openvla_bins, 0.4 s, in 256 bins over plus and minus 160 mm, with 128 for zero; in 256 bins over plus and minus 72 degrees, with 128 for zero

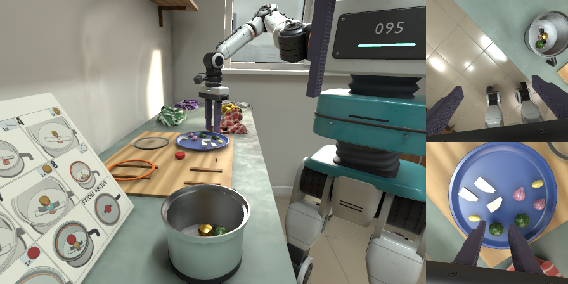R -1 -60 963, -2 94 33, -64 -26 72, 42. L 185 -55 262, -1 94 33, -75 -23 62, 128. Base. Camera 334, 1 -94 -33

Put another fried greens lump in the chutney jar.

137 127 137 128 127 128 83 128 128 128 128 128 128 255 128 128 128
